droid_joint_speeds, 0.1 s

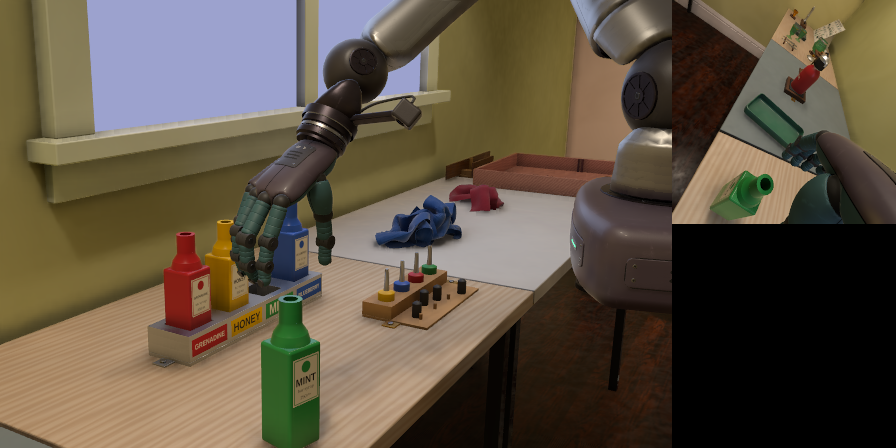R joints 54 50 65 119 -33 20 -40, 455 92 213, 1 -1 -100, 46 89 -1, 84, tips 15 -3 125, 21 97 125, 4 96 126, -12 97 122, -27 95 107. Torso joints 771. Base. Camera 190 869 458, 26 -94 -24, -96 -27 1

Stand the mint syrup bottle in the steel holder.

[-0.04, -0.01, -0.04, 0.03, -0.02, -0.06, 0.03, 0.12, 0.000, 0.000, 0.000, 0.000, 0.000, 0.000, 0.000, 0.000, 0.000, 0.000, 0.000, 0.000, 0.000, 0.000, 0.000, 0.001, 0.000, 0.000, 0.00]
